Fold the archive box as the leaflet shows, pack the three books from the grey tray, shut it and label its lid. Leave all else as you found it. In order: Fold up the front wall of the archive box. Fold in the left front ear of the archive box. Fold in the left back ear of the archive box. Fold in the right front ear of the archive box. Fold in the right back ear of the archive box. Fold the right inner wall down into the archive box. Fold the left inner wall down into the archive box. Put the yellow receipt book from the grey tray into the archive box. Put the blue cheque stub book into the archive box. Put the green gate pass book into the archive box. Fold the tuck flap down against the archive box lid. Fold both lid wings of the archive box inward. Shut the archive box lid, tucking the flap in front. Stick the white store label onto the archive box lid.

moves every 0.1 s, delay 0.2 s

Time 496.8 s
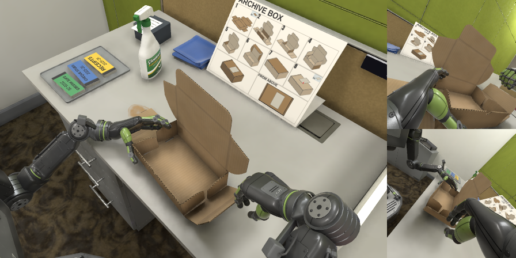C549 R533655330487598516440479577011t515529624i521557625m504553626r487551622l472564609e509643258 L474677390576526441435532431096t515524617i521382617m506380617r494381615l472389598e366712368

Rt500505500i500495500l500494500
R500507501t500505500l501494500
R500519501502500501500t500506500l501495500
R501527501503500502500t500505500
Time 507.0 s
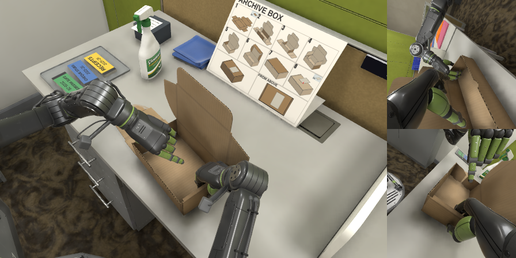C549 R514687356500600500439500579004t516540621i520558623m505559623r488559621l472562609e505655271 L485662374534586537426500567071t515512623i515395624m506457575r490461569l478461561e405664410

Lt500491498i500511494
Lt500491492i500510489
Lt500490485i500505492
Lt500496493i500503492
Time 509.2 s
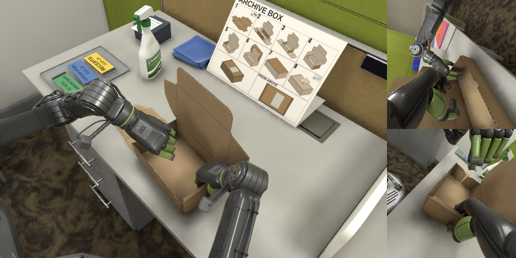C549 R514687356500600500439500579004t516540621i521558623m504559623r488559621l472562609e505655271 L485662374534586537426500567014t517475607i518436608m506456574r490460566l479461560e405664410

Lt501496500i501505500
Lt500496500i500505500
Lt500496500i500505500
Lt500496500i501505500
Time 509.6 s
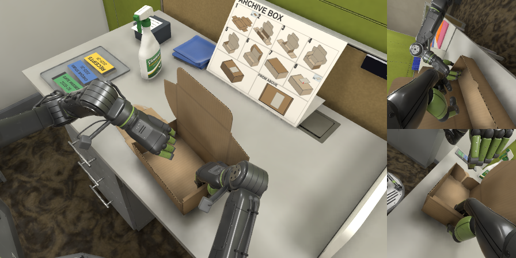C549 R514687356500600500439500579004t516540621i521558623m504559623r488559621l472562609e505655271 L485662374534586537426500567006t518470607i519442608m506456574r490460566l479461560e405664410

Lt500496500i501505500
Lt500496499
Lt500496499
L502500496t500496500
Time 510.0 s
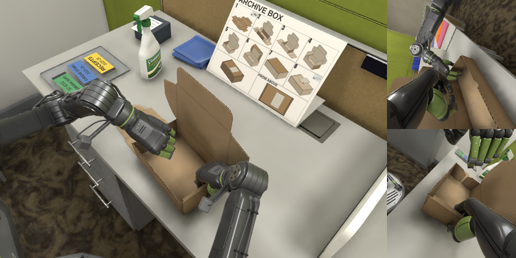C549 R514687356500600500439500579004t516540621i521558623m504559623r488559621l472562609e505655271 L485662374534586537426500567000t518465607i519448608m506456574r490460566l479461560e405664410

L507502485t500496500
L512504476t500496500
L514505473t500499499i500502498
L514506474t501492495i501509494m500500498r500500498l500499498
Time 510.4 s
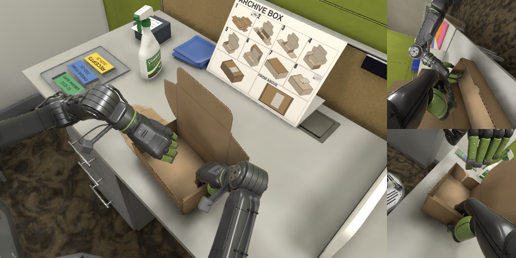C549 R514687356500600500439500579004t516540621i521558623m504559623r488559621l472562609e505655271 L487663369534586537426500567000t518461607i519449609m506456574r490460566l479461560e408664409

L514507475t502485490i503515489m500500497r500500497l501500497
L515508476t503482488i503517487m500500497r500500497l501499497
L516509478t503482488m500500497r500500497l501499497
L514511480m500500497r500500497
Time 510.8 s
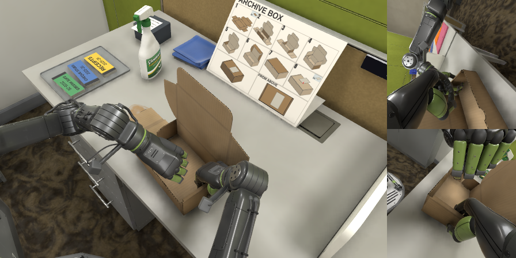C549 R514687356500600500439500579004t516540621i521558623m504559623r488559621l472562609e505655271 L494666358533587538426500567000t517460606i520451607m506456572r490460564l479461557e416664402

L512513483t504482488m500500497r500500497l500500498
L509514488m500500497r500500497l500500498
L505515492m500500497l500500498
L502517496m500500497r500499498l500499498
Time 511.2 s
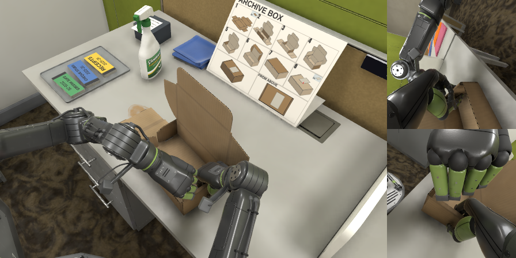C549 R514687356500600500439500579004t516540621i521558623m504559623r488559621l472562609e505655271 L500671349533587538426500567000t517459606i520451607m506456568r490460560l479460554e422666396

L500517499m500500497r500499498l500499498
L500519500
L499519501m500499498r500499499l500499499
Rt502522490m501496498r500499500 L499518501
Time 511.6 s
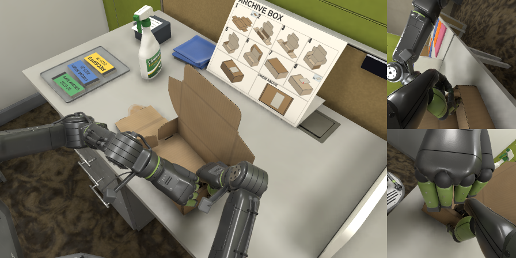C549 R514687356500600500439500579004t516540621i521558623m504559623r488559621l472562609e505655271 L501675348535586537426502567000t517460606i520451607m506456564r490459557l478459552e422669394

Lr499499499
Lr499499499
R498506502t502520492i499489496r500498500 L499518501r500498499
R497505503t502518492m500497499 L499519501
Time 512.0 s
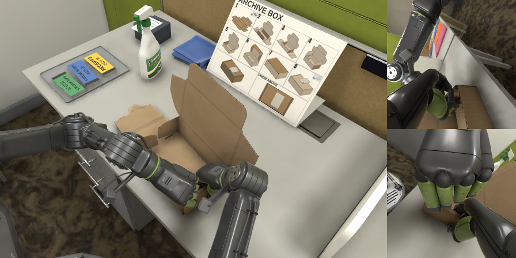C549 R514687356500600500439500579004t515540621i521558623m504559623r488560621l472562609e505656271 L501675348536586537426503567000t517460605i520451607m506455563r490458556l478458551e421670394

R496505504t501512496i500494498m500498499r500499500 L499520501r500499500
R496504505t500503499i501499500m500500501r500501500 L499521501
R496503504t500500499i501502500m500501500r500502500l500501500 L499522502i504515489
Ri500502500
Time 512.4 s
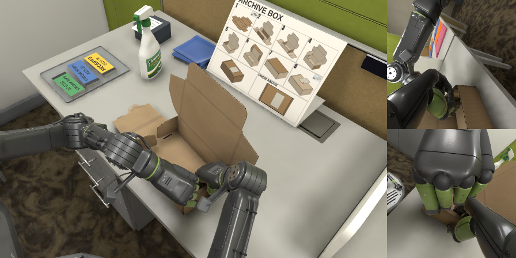C549 R513687356500600500439500579005t515538622i521557623m504559623r488559622l472562609e505656271 L502675347536586536426503567000t517460605i520451606m506455563r490457556l478458551e421670394

R500495502t501502499i500502500m500502500l500502500
R505478502t501501499i500503500m500504500r500503500l500503500 L498520502
R509464500t501490501i500512502m500512501r500509500l499513500 L498519502
R509463497t501482502i500514502m500513502r500515500l499515500 L498518502
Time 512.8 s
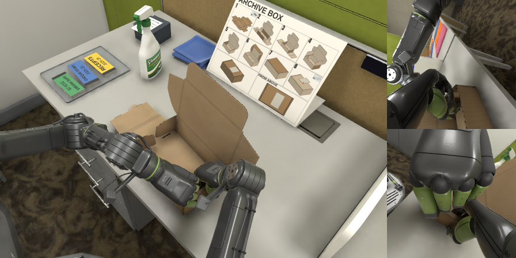C549 R513686356500600499439501579011t515534622i521559623m504561623r488561622l472563609e505656272 L502675347536586536426503567000t517460605i520450606m507455563r490457556l478458551e421670394

R508470494i500512502m500511502l501512500 L499517502
R507477492t500491501 L499516502
R507486492i500503500 L499515502
R507497492m500501500r500501500 L499514502
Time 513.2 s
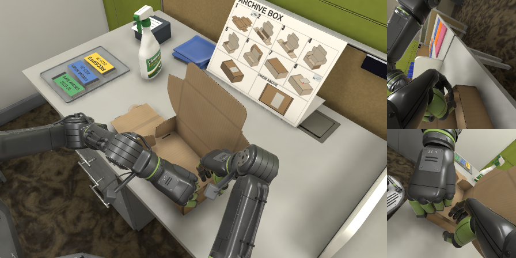C549 R516672355500600500439500579041t516518624i521574625m504575625r488576622l472579610e506648274 L502675347536586536426503567000t517460605i520450606m507455563r490457556l478458551e421670394

R506505493m500501500 L499513502
R504511496e501502494
R502513498
R502516497
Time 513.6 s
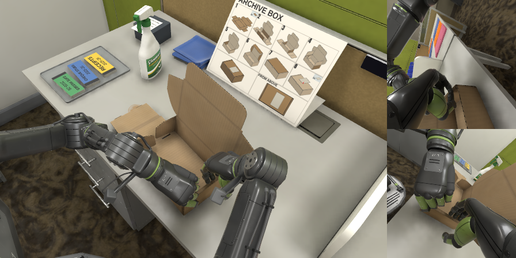C549 R519671352500600500439500579044t515517624i521576625m504576625r488577622l473580610e507647272 L502675347535586536426502567000t517460605i520450606m507455563r490457556l478458551e422669394

R503518497 Li504516489
R503518497m500502503
Ri500501501
R503517497m500502504
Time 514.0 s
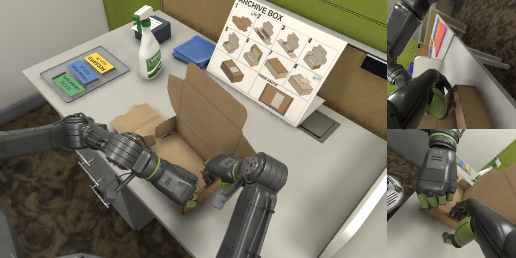C549 R519672352499600503439497579044t515517624i521576625m504576622r488577622l473580610e507648270 L501675347535586537426502567000t516459605i520450606m507455563r490457556l478458551e422670394

Ri499501501m499502505
L499512503
R502513498m499502505 L495500507
R501507500i500501500m500503505 L490484514
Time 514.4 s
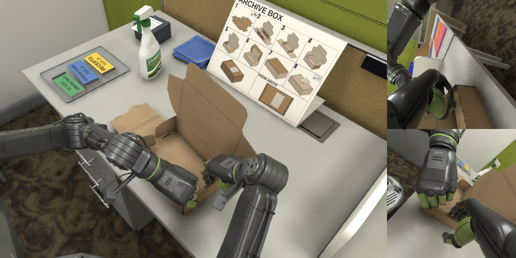C549 R519672352499600504439496579044t515517624i521576626m504576623r488577622l473580610e507648270 L501676347535586537426502567000t516459605i519450607m507455563r490457556l478458551e422670394

R500501501 L486471523t504482488
R498495502t500499500m500506504r500501500l500501500 L480471530500501501500i504516488
R496492503m499505502 L476479536496500503500t503485490i503512490m500500501r500501501l500501501
R494489504i500501500r500501500 L474487540492499505500t502492496i501506496m500500502r500500503l500500503
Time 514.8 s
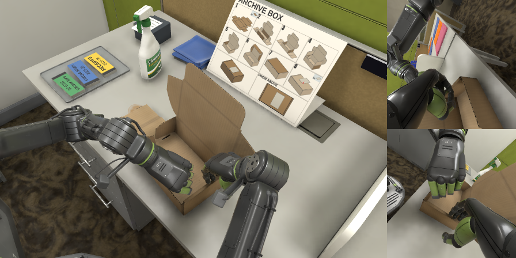C549 R519671352499600501439498579046t515517624i521577626m504578627r488577622l473580610e507647270 L497668355534587537426500567000t516459606i519450607m507455563r490457556l478458551e420666398

R491488505499501499500t500498501i500502500m500500498r500502500l500502500 L472492543491499506500t501508501i498489500m500501506r500502508l501502506e470503520
R490490507t500499500i500501500m500498497r500501500l500501500 L472496545491499507500t500507502i498490501m500501509r500502505l501501504
R490492508500501500500t500497500i500503499m500501497r500503500l500503500 L473498545490499507500t500513501i497487501m500501508r500501503l500501502
R490493508500501500500t500499500i500502500m500501499r500502500l500501500 L474499545490498507500t500508500m500500505r500500502l500500502
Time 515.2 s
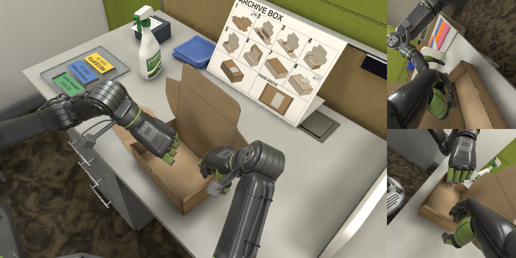C549 R516667354500600499440500580049t515515625i521578626m504580627r488579622l472581610e507645272 L485663372527592527425502566000t517462606i520445607m507456567r490459562l478460556e409665408

R489494508500501500500t500495500i500505500m500504500r500505500l500504500 L474499545490498507500t499512499i498488500
R487497509500502500500t500498500i500502500m500502500r500502500l500502500 L474498545490499507500t500506500i499495500r500500502
R487498509t500494500i500505500m500505500r500505500l500505500 L474499545490499507500t499510501i498488500r500500502l500500501
R487499509500502499500t500498500i500502500m500502500r500502500l500502500 L475500544491499507500t499505501i500497500
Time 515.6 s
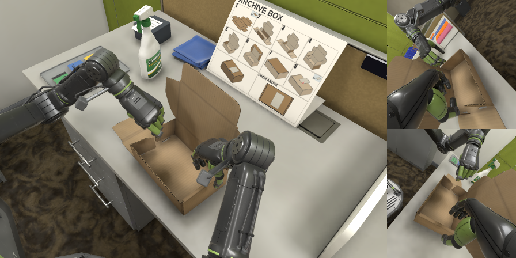C549 R512664358500600499441500581055t515512624i521582626m504582626r488583622l472585610e506643275 L473663392517598512423505564016t517475606i517431608m507456574r490459564l478460558e394665415

R487499510t500494500i500506500m500506500r500506500l500505499 L477506542492499506500t498510504i498490504r500501501
R486499510500501500500t500498500i500502500m500502500r500502500l501501500 L480513539493499505500t499507504l501501501
R486499510500502500500t500494500i500506500m500506500r500506500l500506498 L483522535495499504500
R486500510500502500500t500497500i500502500m500502500r500502500l500502499 L486529531
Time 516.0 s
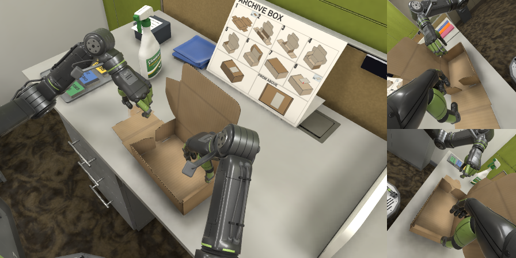C549 R506664362501600499443501582065t515507624i521587625m504587625r488587622l472588609e506644277 L462665411508600499422507562031t515485609i515422611m507456574r490460566l478460559e384663419

R486500510500502500500t500494500i500506500m500506500r500506500l500505498 L489536528
R486500510 L491539527
R491499506500501500500 L494528518
R496499501 L497511506
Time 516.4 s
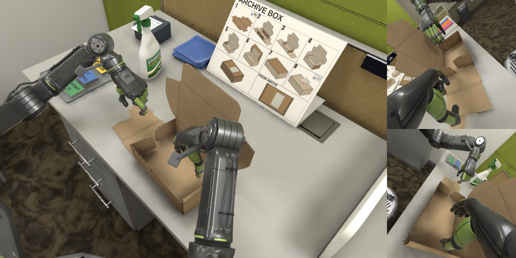C549 R500664367500600499446501584076t515502625i521593626m503592626r487593622l472594607e505644281 L456679425505600495422507562035t515488611i515419612m507456574r490460566l479461560e377666419

Rt500499500
hold
L500499499
hold
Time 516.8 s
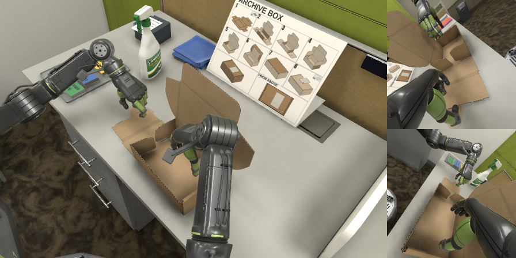C549 R498664368500600498446502584080t515499624i521594626m503594625r487594622l472595607e504644282 L455685428506600495422507562035t515488611i515419612m507456574r490460566l479461560e375668418

hold
R499499498
hold
R500499498
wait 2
R499514498e501505496 L498502498500499500500
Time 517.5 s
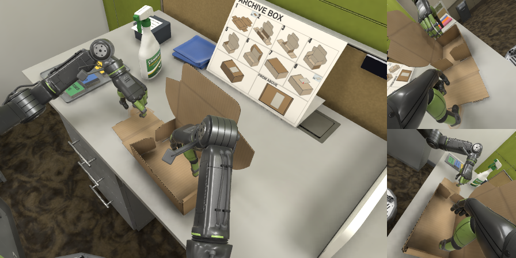C549 R498664368500600499446501584080t515499624i521594626m503594625r487594622l472595607e504644282 L455685429506600496421507561035t515488611i515419612m507456574r490460566l479461560e375668418

R498530498500499500500 L496506497500498500500
R499536499500498500500 L496507496
R499533499 L497507497500499500500
R499530499500498500500 L498508497500499500500
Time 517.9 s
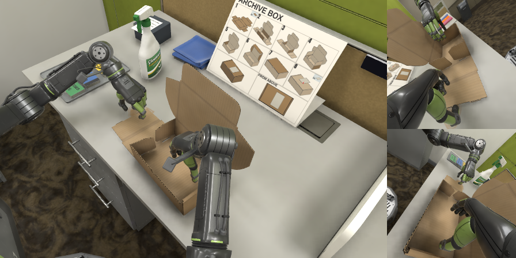C549 R498673368500600498445502584080t515499624i521594626m503594625r487595622l472595607e504647280 L454687428506600496420507560035t515488611i515419612m507456574r490460566l479461560e373669418

R499527498 L499508497
R499523499 L499507498
R499520499 L500506498
R499518499 L500506498
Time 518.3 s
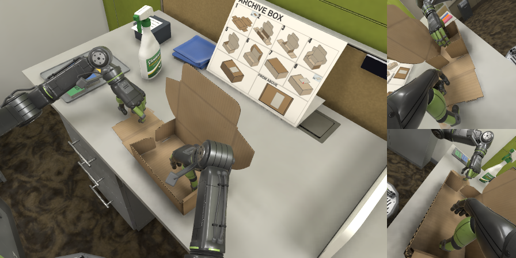C549 R497686368500600498443502582080t515499624i521594626m503594625r487595622l472595607e503655279 L454691427506600496420507559035t515488611i515419612m507456574r490460566l479461560e371671417

R500517498 L501506497
R501517497 L503504496
R501517497497500499500m501503501 L505502495
L506502494
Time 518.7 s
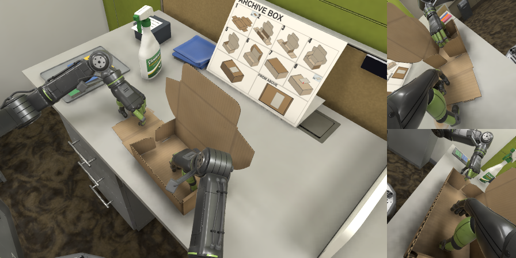C549 R497690369500600501443499582079t515499624i521594626m504592624r487595622l472595607e502658278 L454693426506600496420507559035t515488611i515419612m507456574r490460566l479461560e371672416

Rm501504502 L506502494
Rt500501500
Rm500505502 L503502497t501498500
hold
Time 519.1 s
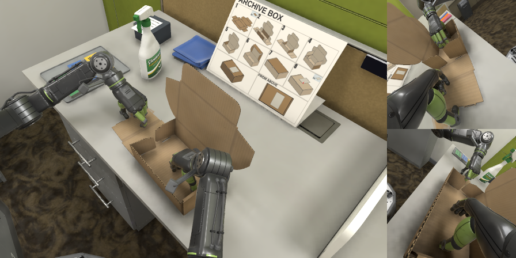C549 R497690369500600502443499582079t515499624i521594626m504592624r487595622l472595607e502658278 L455693425506600496420507559037t514489611i515419612m507456574r490460566l479461560e372673416

Rm500506502
L503502498
Rm500507502 L503499497498500498500t502497499
L503497497496500495500
Rt500502500m500508502 L503495497495500494500t502496499
L504493496494500493500
L504492496494500493500t502495498
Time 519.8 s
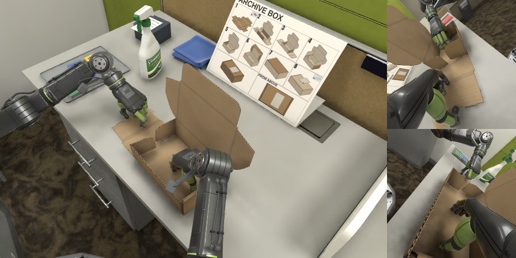C549 R497690369500600502443499582080t515499624i521594626m504592624r487595622l472595607e502659278 L455692425509599494420511559037t514490612i515419612m507456574r490460566l479461560e371673416

Rt500502501m500509503 L504491496495500494500t502493497
L504491495496500495500
Rm500510503 L505491494496500496500t502492497
R500517497m500511502 L506492494497500497500
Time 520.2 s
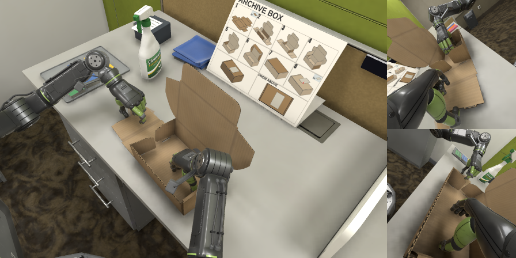C549 R497690369500600502443498582080t515499624i521594626m504592625r487595622l472595607e502659278 L455689424518598487421522558038t514491612i515419612m507456574r490460566l479461560e369675415

L507492493t503492497
Rt499503500m500512502 L507493492t503491496
L508493491
Rm500513501 L509493490500500501500t503491497
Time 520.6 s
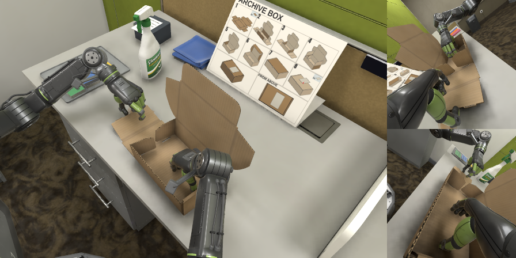C549 R497689369501600503444498583080t515499625i521594626m504592625r487595622l472595607e503659277 L456685424522596485422527557038t515490612i515419612m507456574r490460566l479461560e369674415

L510494489501500503500
L511496488502500504500
Rm500513501 L512498488502500504500
L509501491501500503500t502494500
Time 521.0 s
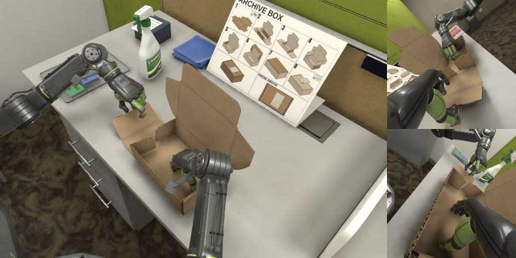C549 R497689368501600503444498583079t515500624i521594626m504593625r487595622l472595607e503659277 L457681422519597486422524558034t515487609i515419612m507456574r490460566l479461560e372672416

Rt500501500 Lt502495502
hold
L504506497t501496503
Rt500500501m499513501 Lt501496503
